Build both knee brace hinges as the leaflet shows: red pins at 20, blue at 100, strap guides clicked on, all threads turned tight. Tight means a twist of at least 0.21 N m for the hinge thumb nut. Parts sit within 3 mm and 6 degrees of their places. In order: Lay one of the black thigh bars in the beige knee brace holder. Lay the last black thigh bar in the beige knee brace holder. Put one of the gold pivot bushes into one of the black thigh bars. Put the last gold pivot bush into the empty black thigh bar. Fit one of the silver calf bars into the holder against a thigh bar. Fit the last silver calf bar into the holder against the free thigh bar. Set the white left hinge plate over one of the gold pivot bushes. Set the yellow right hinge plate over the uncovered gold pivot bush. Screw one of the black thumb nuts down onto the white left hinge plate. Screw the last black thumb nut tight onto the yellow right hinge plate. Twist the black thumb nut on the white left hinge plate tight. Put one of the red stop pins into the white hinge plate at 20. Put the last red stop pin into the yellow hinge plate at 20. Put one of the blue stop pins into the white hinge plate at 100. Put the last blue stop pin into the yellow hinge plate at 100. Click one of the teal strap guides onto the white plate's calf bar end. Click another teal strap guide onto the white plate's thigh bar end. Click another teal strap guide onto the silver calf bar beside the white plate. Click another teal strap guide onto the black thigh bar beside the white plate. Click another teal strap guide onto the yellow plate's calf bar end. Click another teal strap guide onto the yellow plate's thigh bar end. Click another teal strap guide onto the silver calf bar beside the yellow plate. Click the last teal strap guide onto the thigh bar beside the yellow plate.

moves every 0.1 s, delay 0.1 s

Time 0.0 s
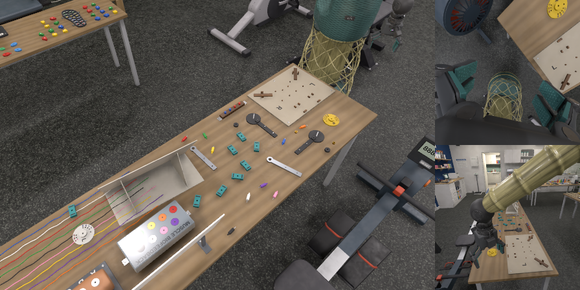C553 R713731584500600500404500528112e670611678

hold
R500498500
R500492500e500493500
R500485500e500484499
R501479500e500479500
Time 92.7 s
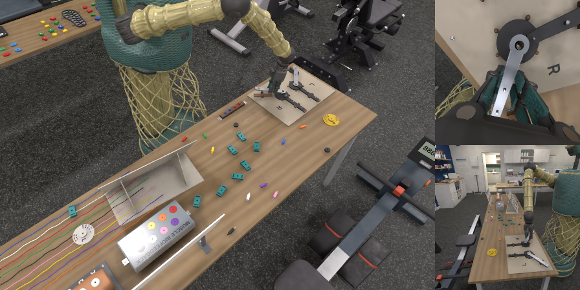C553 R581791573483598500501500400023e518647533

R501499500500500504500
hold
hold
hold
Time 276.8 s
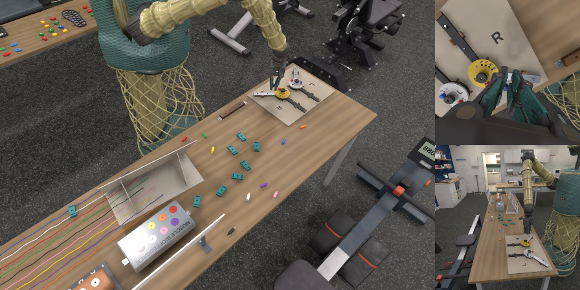C553 R580780567500600501401500516010e519626529

R503500499
R506500497
R514500495
R523500493
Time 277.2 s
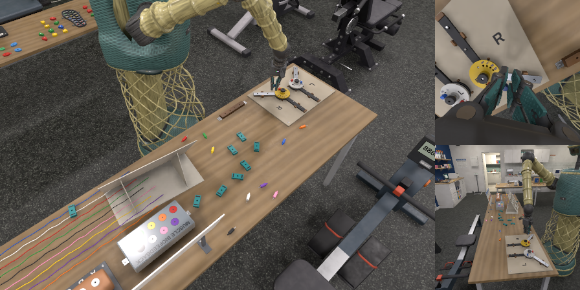C553 R581780567500600500401500516010e520627528

R526502492e507515493
R525505492e507516494
R517512494e509517498
R509518497499501499500e509516502
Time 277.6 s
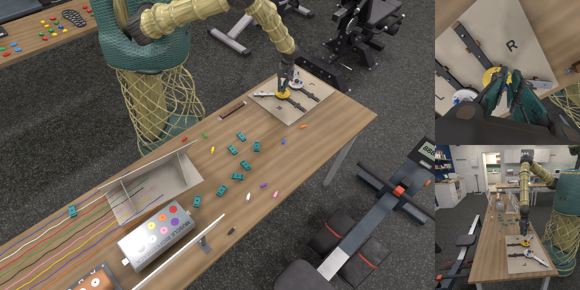C553 R592781563499600500401499517010e522633525

R503517500e508512504
R501512501e505508503
R500505500e502504501
Re501502500
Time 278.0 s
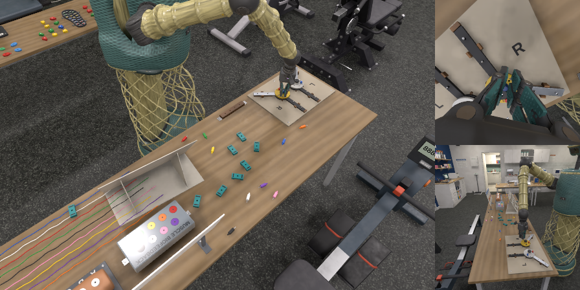C553 R594788562500600500402500517010e525638526

R500499500
hold
hold
hold
hold
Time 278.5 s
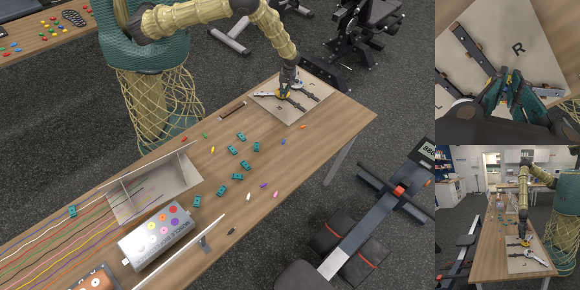C553 R594789562500600500402500517010e526639526

hold
hold
hold
hold
R500500501
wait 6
R500502500
R500505499
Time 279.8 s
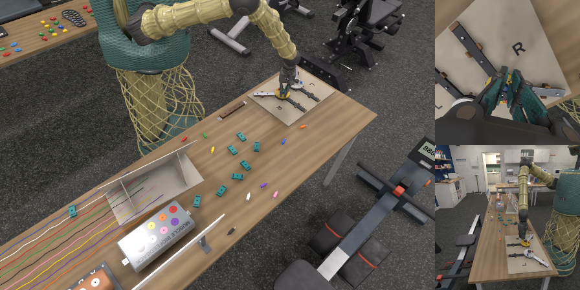C553 R594789562500600500402500517010e526639526

R500506499
R500505500
R500505500
R500507500
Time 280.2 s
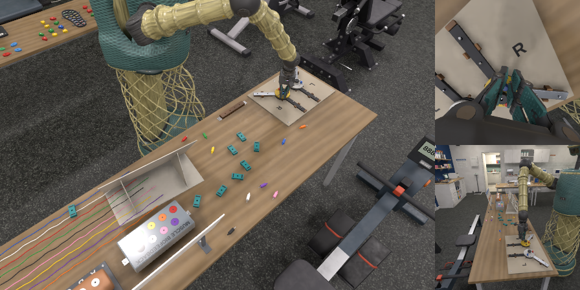C553 R594791562500600500402500517010e527640526

R500508500
R500508500
hold
hold
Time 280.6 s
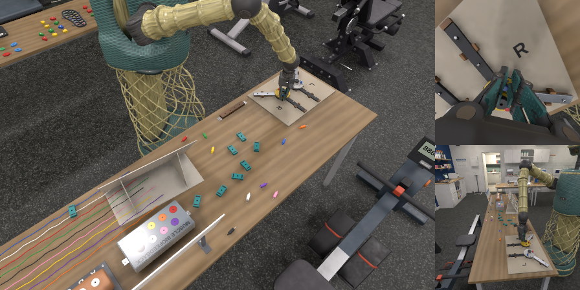C553 R595794562500600500402500517010e528642527

hold
R500500500500500500510
R500500500500500500509
hold
hold
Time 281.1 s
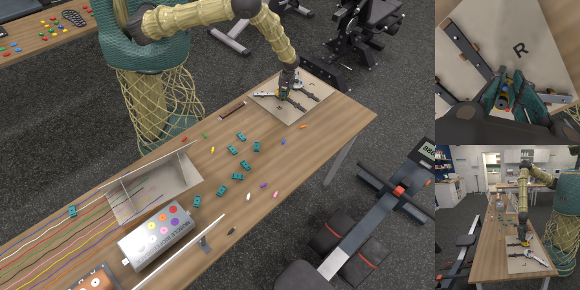C553 R595794562500600500402500517020e528643527

hold
hold
R499493500
R499486500
R499475500500499500500
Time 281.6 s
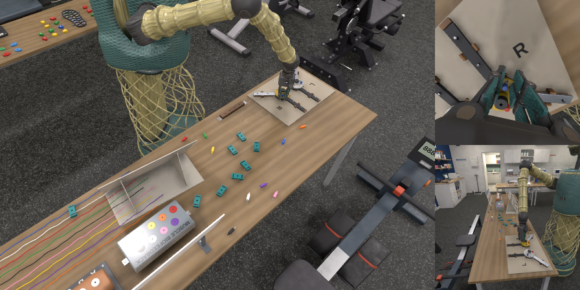C553 R594794562500600500402500517019e527642527

R497469498501497501540e487482488
R493473492501492501540e485485480
R487483485500485500540e484490476
R479492476500477500534e482494468
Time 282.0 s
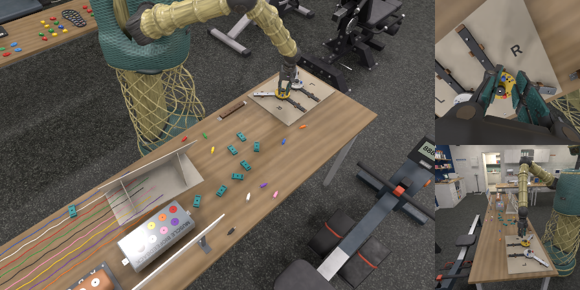C553 R593782561500600500401500511040e522634523

R473498469500471500500e479497460
R469499465500467500500e476500456
R467500463500464500500e473502454
R467500463500463500500e471503454
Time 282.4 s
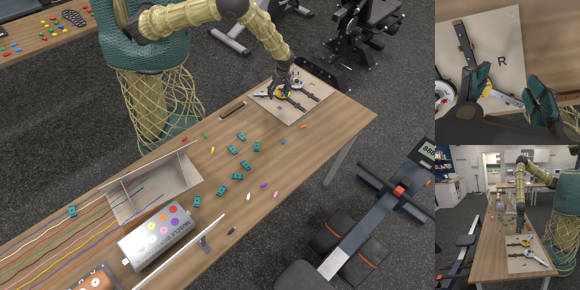C553 R581780548500600500405500470074e513633506

R467500463500464501500e469504455
R467500463500464501500e466505456
R467500463500463500500e464506458
R467500463499463500500e462507459
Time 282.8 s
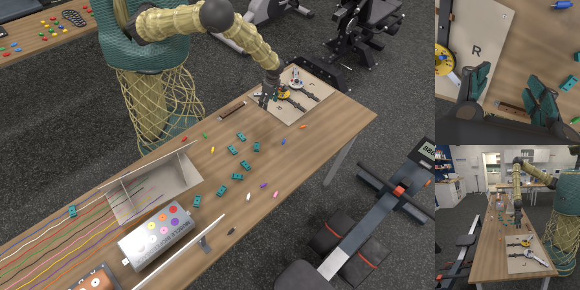C553 R567780532500600501436501424074e498634487

R467500463499464500500e460508461
R467500463500464501500e458508463
R467499463500464501500e457508466
R468500464499464500500e456509468
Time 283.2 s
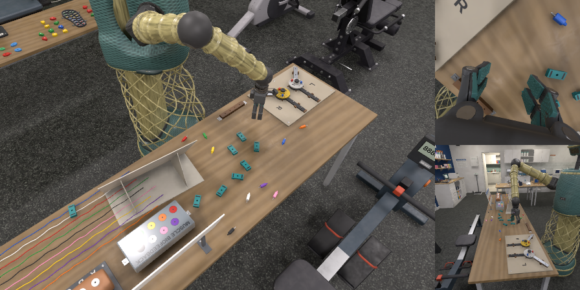C553 R551780515500600501486501401074e480637469

R469500465499465500500e456510471
R473503470500470500500e462510477
R478507476500476501500e472510483
R486517485499484501500e489512490
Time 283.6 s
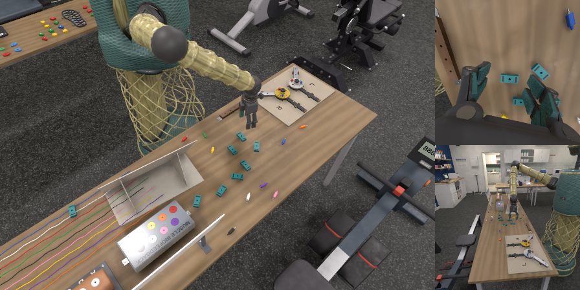C553 R538781500501600501537500407074e460642456

R493525492499491500500
R497524497
R500516500
R500507501
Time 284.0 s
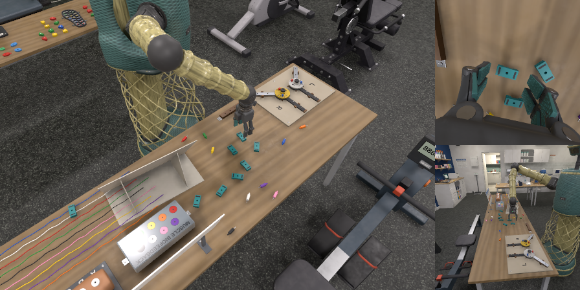C553 R533790496500600500552500414074e459647454

hold
R500500500500500500500
R500500500
hold
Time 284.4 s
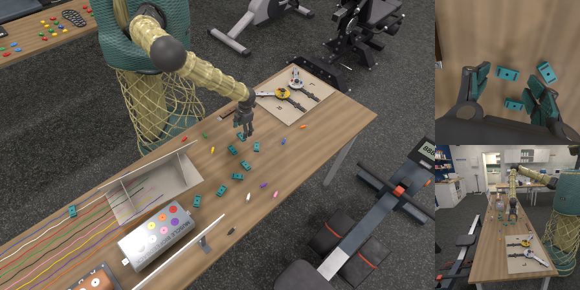C553 R533792496500600500552500414074e460648454

hold
R499505501
R499511501500500500493
R499518500e508511499
